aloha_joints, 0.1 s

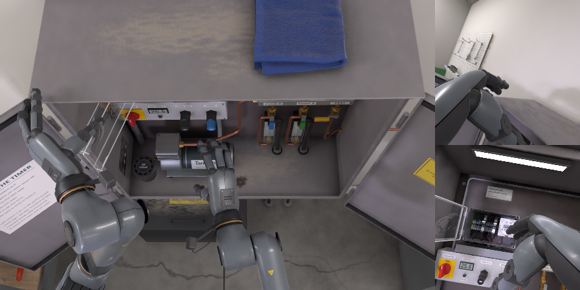R joints 22 6 -22 95 -164 24 -154, 630 121 1164, 52 64 -56, 72 1 69, 96, tips 17 -13 122, 29 104 124, 6 107 125, -18 104 121. L joints 39 18 -6 123 -44 -93 88, 563 326 1476, 93 20 -31, 6 -91 -41, 96, tips 17 13 122, 29 -106 124, 6 -107 125, -18 -107 121. Torso joints 809. Camera 305 -92 2251, 33 17 -93, 32 -95 -6
[0.686, 0.320, -0.101, 2.143, -0.777, -1.623, 1.531, 1.00, 0.017, 0.013, 0.122, 0.029, -0.106, 0.124, 0.006, -0.107, 0.125, -0.018, -0.107, 0.121, 0.381, 0.099, -0.384, 1.661, -2.868, 0.411, -2.682, 1.00, 0.017, -0.013, 0.122, 0.029, 0.104, 0.124, 0.006, 0.107, 0.125, -0.018, 0.104, 0.121, 0.809]

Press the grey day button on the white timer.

[0.686, 0.320, -0.101, 2.142, -0.777, -1.623, 1.531, 1.00, 0.017, 0.013, 0.122, 0.029, -0.106, 0.124, 0.006, -0.107, 0.125, -0.018, -0.107, 0.121, 0.297, 0.142, -0.394, 1.782, -2.857, 0.441, -2.681, 1.00, 0.017, -0.013, 0.122, 0.029, 0.107, 0.123, 0.006, 0.107, 0.125, -0.018, 0.107, 0.121, 0.809]
